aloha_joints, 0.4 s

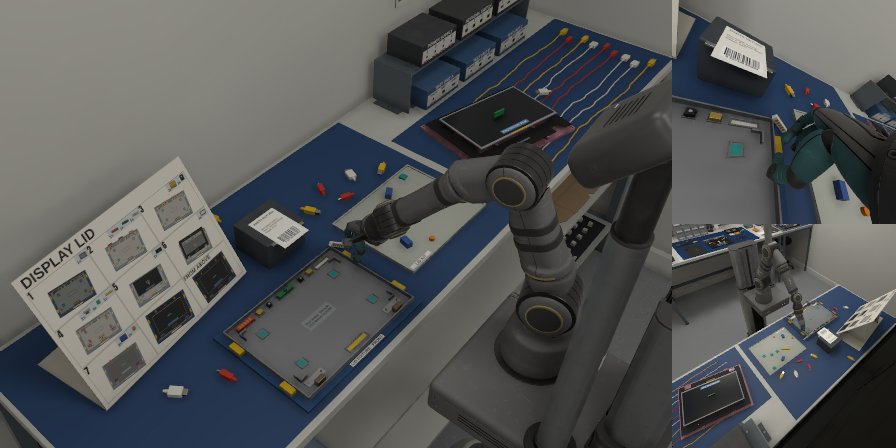R joints -16 15 -9 125 -65 15 106, 496 27 45, 9 16 -98, 83 -55 -2, 9, tips 14 24 90, 15 55 92, 5 36 63. Torso joints 538. Base. Camera -201 892 1169, 48 -56 -68, -76 -65 0
[-0.287, 0.258, -0.161, 2.179, -1.138, 0.269, 1.842, 0.11, 0.014, 0.024, 0.090, 0.015, 0.055, 0.092, 0.005, 0.036, 0.063, 0.538, 0.000, 0.000, 0.000]

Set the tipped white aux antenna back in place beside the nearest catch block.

[0.425, 0.479, 0.440, 1.927, -0.835, 0.131, 1.050, 0.11, 0.014, 0.025, 0.090, 0.015, 0.055, 0.092, 0.005, 0.036, 0.062, 0.538, 0.000, 0.000, 0.000]
